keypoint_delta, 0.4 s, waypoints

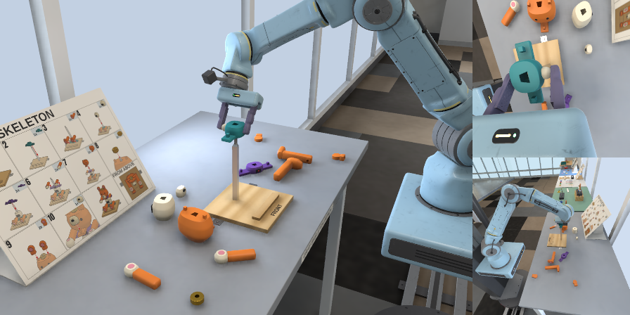R -32 390 971, -26 82 -51, -89 0 45, 57. Camera 599, 0 44 90, 100 0 0

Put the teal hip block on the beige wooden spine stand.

R501623501492496500508499493
